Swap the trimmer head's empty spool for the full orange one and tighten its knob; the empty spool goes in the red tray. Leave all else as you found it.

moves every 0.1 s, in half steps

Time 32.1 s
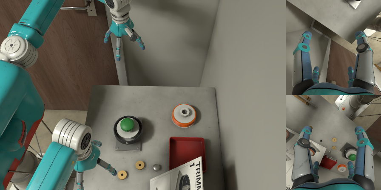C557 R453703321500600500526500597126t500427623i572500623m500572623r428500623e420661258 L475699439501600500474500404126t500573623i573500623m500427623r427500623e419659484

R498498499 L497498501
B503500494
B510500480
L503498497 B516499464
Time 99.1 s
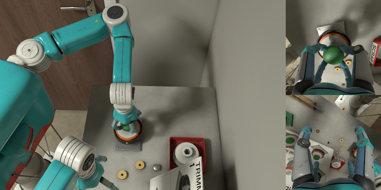C557 R457703309500600500536500593126t500427623i572500623m500572623r428500623e416660251 L476739374500600500591500540046t500530622i529500622m500471622r470500622e470677446

L498496499500622500500t500472486i462500478m500538477r538500478
L498496499497624501500i464500478m500537478r537500479
L498496499497622501500t500474487i464500479m500537479r536500480
L498496499500622500500i465500480m500536480
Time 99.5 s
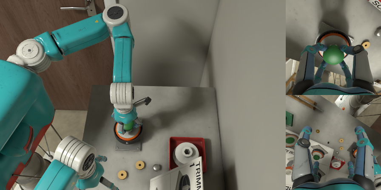C557 R457703309500600500536500593126t500427623i572500623m500572623r428500623e416660251 L476739374500600500589500454046t500530622i529500622m500471622r470500622e470678446

L498496499500622500500t500474488r535500481
L498496499499624502500i465500481e502500501
L497496501499622502500
L496496500500622500500
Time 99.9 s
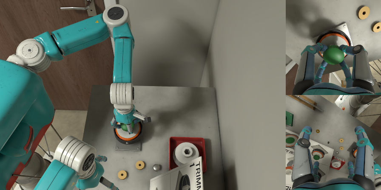C557 R457702309500600500536500593126t500427623i572500623m500572623r428500623e416660251 L476739374500600500530500405046t500530622i529500622m500471622r470500622e470678446

L496496500500622500500
L497496501499624502500e502498501
L497496501499622502500
L497496501499622502500
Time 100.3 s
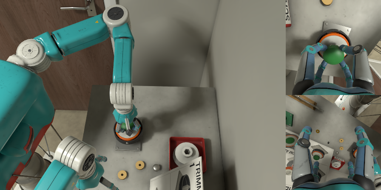C557 R457703309499600500536500593126t500427623i572500623m500572623r428500623e416660251 L476739374500600500435500424046t500530622i529500622m500471622r470500622e470678446

L497496501499624502500t500475488i466500481m500535481
L497496501500622500500
L497496501500622500500e501496498
L497496501500624500500
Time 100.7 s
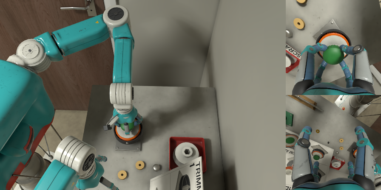C557 R457703309500600500536500593126t500427623i572500623m500572623r428500623e416660251 L476739374500600500400500492046t500530622i529500622m500470622r470500622e470679446

L497496501499622502500
L497496501499622502500
L497496501500622500500
L497496501500622500500
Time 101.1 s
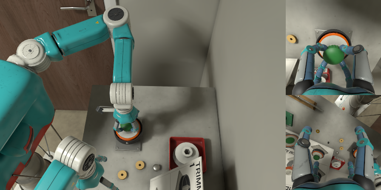C557 R457703309500600500536500593126t500427623i572500623m500572623r428500623e416660251 L476740374500600499440500580046t500530622i529500622m500470622r470500622e470680447

L497496501500614500500e501494498
L497496501500572500500
L497496501500526500500
L497496501500506500500
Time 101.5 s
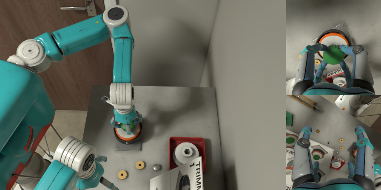C557 R457703309499600500536500593126t500427623i572500623m500572623r428500623e416660251 L476740374500600500479500598046t500530622i529500622m500470622r470500622e470679447

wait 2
Lt500480492i473500487m499528487r528500487
Lt500493498i490500497m500510497r510500497
Lt500501500i501500500m500499500r499500500
L497496501500492500500t500502500i502500500m500498500r498500500
L499496502500450500500t500503500i503500500m500497500r498500500
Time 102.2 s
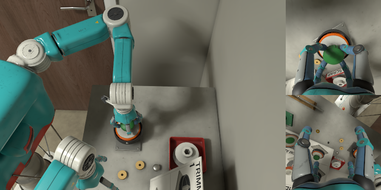C557 R457703309500600500536500593126t500427623i572500623m500572623r428500623e416660251 L476739374500600500479500598050t500532623i531500623m500469623r468500622e470679447

L499496502500404500500t500503500i503500500r498500500
L498496499503384499500m500498500r498500500
L498498499503380499500t500501500i502500500m500498500
L500498500500378500500t500501500i502500500m500498500
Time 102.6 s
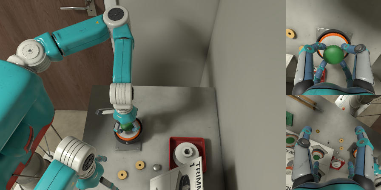C557 R457703309500600500536500593126t500427623i572500623m500572623r428500623e416660251 L476739374500600500416500554056t500535622i534500623m500466623r465500622e470679446

L499498502500376500500t500501500i502500500m500498500r499500500e499494502
L497496501501376498500t500502500
L497496501501378498500r499500501
L497498501500380500500t500501501r499500501
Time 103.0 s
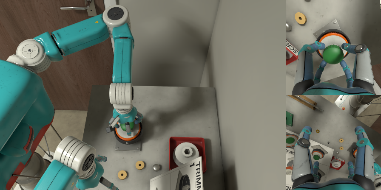C557 R456703309500600500536500593126t500427623i572500623m500572623r428500623e416660251 L476739374500600500405500468059t500536622i536500623m500464623r464500623e470679446

L499498502500378500500i501500501
L498498499501378498500e503494499
L498496499501376498500
L498496499500378500500
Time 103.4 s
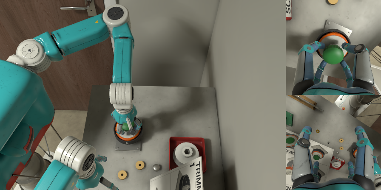C557 R456703309500600500536500593126t500427623i572500623m500572623r428500623e416660251 L476739374500600500466500406060t500537623i537500623m500464623r464500623e470678446

L499498502500378500500
L499498502501380498500
L497498501501378498500e502496501
L497498501500378500500
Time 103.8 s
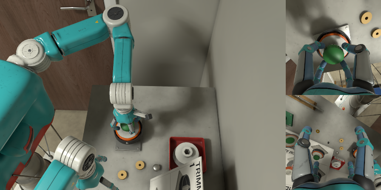C557 R457703309500600500536500593126t500427623i572500623m500572623r428500623e416660251 L476739374500600500553500415060t500537623i537500624m500464623r464500623e470678446

L498496499500378500500
L498498499500378500500e501496498
L498498499500378500500
L499496502503378499500
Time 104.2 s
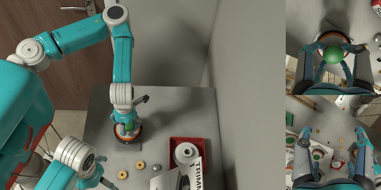C557 R457702309500600500536500593126t500427623i572500623m500572623r428500623e416660251 L476739374500600499597500476060t500537623i537500624m500464623r464500623e470677446

L499498502502378501500t500495500i495500500m500503501r505500500
Re498500499 L500496500500378500500t500494500i494500500m500504501e500494500
L497496501501386498500t500494500r505500500
L497496501501428498500t500495500i494500500m500505500r505500500
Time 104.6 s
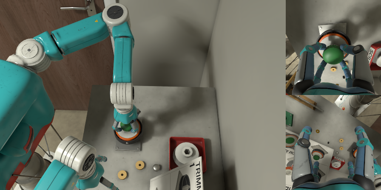C557 R457703309500600500536500593126t500427623i572500623m500572623r428500623e416660251 L476739374500600500579500561053t500532623i533500624m500466623r467500623e470677446

L498498499500472500500t500495498i493500498m500507498r507500498
Lt500485494i479500492m500521492r521500492
L497498501500508500500t500477489i468500484m500531485r532500484
L497496501500550500500r531500485
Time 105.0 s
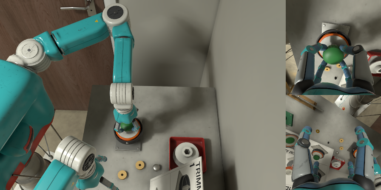C557 R457703309500600500536500593126t500427623i572500623m500572623r428500623e416660251 L476739374500600500565500576047t500530623i530500623m500470623r470500623e470677446

L497496501500596500500t500479491i470500486m500529487r530500486
L498496499500618500500
L497496501500620500500
L497496501499622502500e498494499
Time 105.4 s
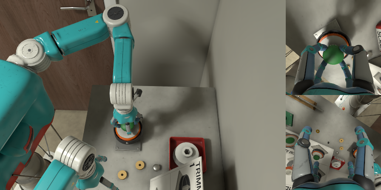C557 R457703309500600500536500593126t500427623i572500623m500572623r428500623e416660251 L476740374500600500600500508047t500530623i530500623m500470622r470500623e470678446

L497496501499624502500
L497496501498622499500
L497496501498622499500
L497496501499622502500
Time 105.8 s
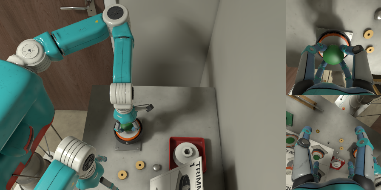C557 R457703309499600500536500593126t500427623i572500623m500572623r428500623e416660251 L476740374500600500576499435047t500530623i530500623m500470622r470500623e470678446

L497496501499622502500
L497496501500622500500
L497496501500622500500e502496501
L497496501500622500500
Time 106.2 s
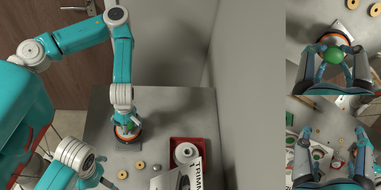C557 R457703309500600500536500593126t500427623i572500623m500572623r428500623e416660251 L476740374500600500496500400047t500530623i530500623m500470623r470500623e470678446

L497496501499622502500
L497496501499622502500
L497496501499622502500
L497496501500622500500
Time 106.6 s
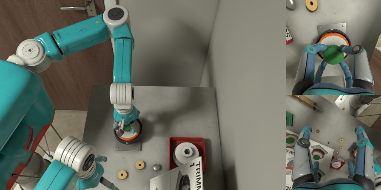C557 R457703309500600500536500593126t500427623i572500623m500572623r428500623e416660251 L476740374500600500420500440047t500529623i530500623m500470622r470500623e470679446

L497496501500622500500e501498498
L497496501500624500500
L497496501499622502500i471500486m500528487r529500486
L497496501499622502500
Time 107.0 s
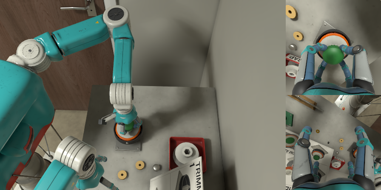C557 R457703309499600500536500593126t500427623i572500623m500572623r428500623e416660251 L476740374500600500407500536047t500529623i530500623m500470622r470500623e470679447

L497496501500622500500e501496498
L497496501500622500500
L497496501500614500500
L498496499500572500500
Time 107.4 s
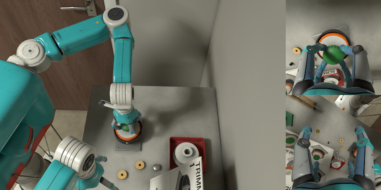C557 R457703309499600500536500593126t500427623i572500623m500572623r428500623e416660251 L476740374500600500467500594047t500529623i530500623m500470622r470500623e470679447

L498496499500530500500
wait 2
Lt500484494i477501491m500522492r523501491
Lt500494498i492500498m500508498r508500498
Lt500501500i501500500m500499500r499500500
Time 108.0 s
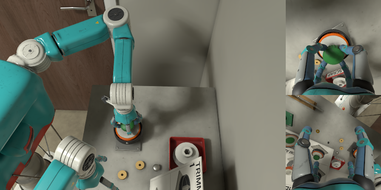C557 R457703309500600500536500593126t500427623i572500623m500572623r428500623e416660251 L476740374500600500480500598047t500530623i530500623m500470623r470500623e470680447

L497496501500492500500t500502500i502500500m500498500r498500500
L497496501500450500500t500503500i503500500m500497500r497500500
L497496501500404500500t500504500i504500500m500496500r497500500
L497498501503382499500r497500500e502498496
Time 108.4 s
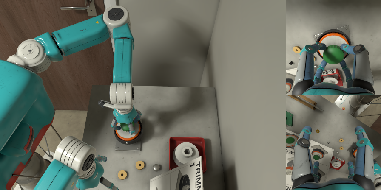C557 R457703309500600500536500593126t500427623i572500623m500572623r428500623e416660251 L476740374500600499457500590054t500533623i533500623m500467623r466500623e470680447

L499498502503378499500i503500500
L500498500500376500500t500501500
L500498500500378500500t500501500m500499500e500496500
L499498502501378498500i501500500
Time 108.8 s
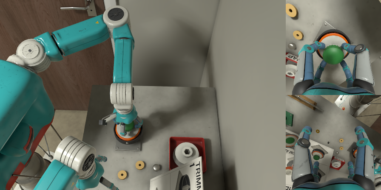C557 R457703309500600500536500593126t500427623i572500623m500572623r428500623e416660251 L476740374500600500403500522059t500536623i536500623m500464623r464500623e470679446

L497496501501378498500
L497496501500378500500
L498496499500378500500
L498498499501378498500e501494498
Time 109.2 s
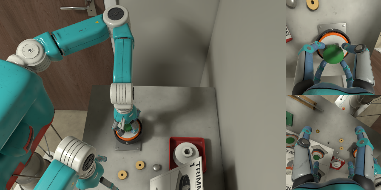C557 R457703309500600500536500593126t500427623i572500623m500572623r428500623e416660251 L476740374500600500429500429060t500536623i537500623m500464623r464500623e470679446

L497498501501380498500
L499496502501378498500
L499498502500378500500
L498498499500378500500e501498498
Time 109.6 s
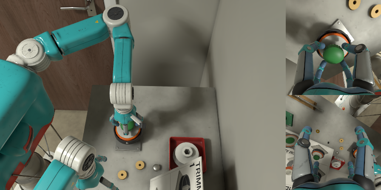C557 R456703309500600500536500593126t500427623i572500623m500572623r428500623e416660251 L476740374500600500500500400060t500536623i537500623m500464623r464500623e470679446

L498498499500378500500
L497496501501378498500
L497498501501378498500
L497498501500378500500e501496498
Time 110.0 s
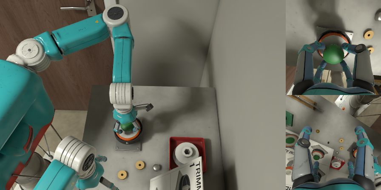C557 R457703309500600500536500593126t500427623i572500623m500572623r428500623e416660251 L476740374500600500578500437060t500536623i537500623m500464623r464500623e470678447

L500496500500378500500
L500496500502378501500
L497498501502378501500t500496500i496500500m500504500r504500500
Re498500499 L497498501501378498500i495500500m500505500r505500500e500494500
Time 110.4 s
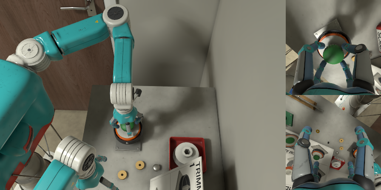C557 R457703309500600500536500593126t500427623i572500623m500572623r428500623e416660251 L476740374500600500595500533059t500536623i536500623m500464623r464500623e470678446

Re502508501 L497496501501386498500t500496500i495500500
L498496499500426500500t500496500i495500500m500505500r505500500
Lt500498500i495500500m500504500r499500500
L499498502500496500500t500489497i483500495m500516495r517500495
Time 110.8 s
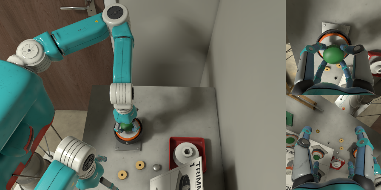C557 R457703309500600500536500593126t500427623i572500623m500572623r428500623e416660251 L476740374500600500564500577051t500532623i532500623m500468623r468500623e470677446

Lt500477490i468500484m500531485r532500484
Lt500470485i460500475m500540476r541500475
Lt500473487i463500478m500537479r538500478
L497496501500508500500t500475488i465500480m500535480r536500480
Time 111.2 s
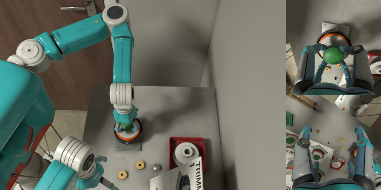C557 R457703309500600500536500593126t500427623i572500623m500572623r428500623e416661251 L476740374500600500564500577046t500530622i529500623m500470622r470500622e470677446

L498496499500550500500t500476489i466500481m500534481r535500481
L498496499500594500500m500534482r535500482
L497496501498616499500
L498496499497622501500
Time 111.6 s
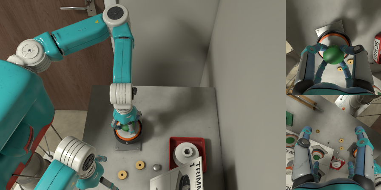C557 R457703309500600500536500593126t500427623i572500623m500572623r428500623e416661251 L476740374500600500595500531047t500530622i529500623m500470622r470500622e470678446

L498496499499624502500e500498496
L498496499500622500500
L498496499498622499500
L497496501498622499500
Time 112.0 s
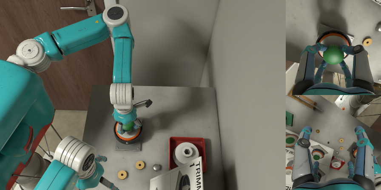C557 R457703309500600500536500593126t500427623i572500623m500572623r428500623e416660251 L476740374500600500583500445047t500530622i529500623m500470622r470500622e470678446

L497496501500622500500
L498496499500622500500e503498499
L497496501499622502500
L496496500499622502500
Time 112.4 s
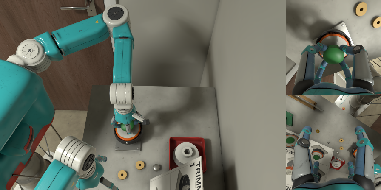C557 R457703309500600500536500593126t500427623i572500623m500572623r428500623e416660251 L476740374500600500509500400047t500530622i529500623m500470622r470500622e470678446

L496496500500624500500t500477489i467500482m500533482r534500482
L496496500500624500500
L497496501499622502500e501498498
L497496501499616502500
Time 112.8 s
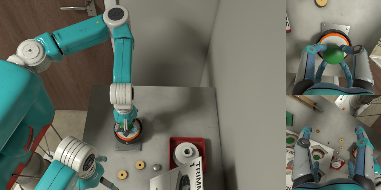C557 R457703309499600500536500593126t500427623i572500623m500572623r428500623e416661251 L476740374500600500427500431047t500530622i529500623m500470622r470500622e470679446

L497496501500598500500t500476489i466500481m500534482r535500482
L497496501500576500500
L497496501502564501500
L497496501500560500500
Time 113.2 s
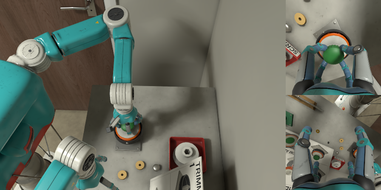C557 R457703309500600500536500593126t500427623i572500623m500572623r428500623e416661251 L476740374500600500402500480046t500530622i529500623m500470622r470500622e470679446

L497496501500560500500
L497496503500562500500
L497496501500562500500e500494500
L497496501500562500500
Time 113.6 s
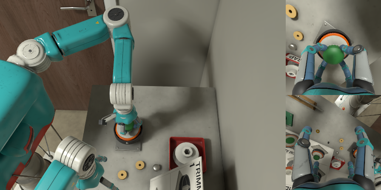C557 R457703309500600500536500593126t500427623i572500623m500572623r428500623e416660251 L476740374500600499404500529046t500530622i529500622m500470622r470500622e470679447

L497496501500562500500
L497498501502560501500
L497498501502548501500
L497496501500534500500
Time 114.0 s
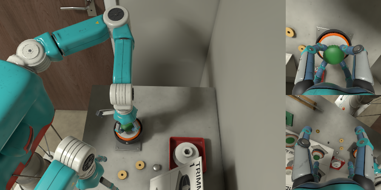C557 R457703309500600500536500593126t500427623i572500623m500572623r428500623e416660251 L476740374500600500423500564046t500530622i529500622m500470622r470500622e470679446

L497496501500524500500
L497496501500522500500
L497496501500524500500
L497496501500524500500
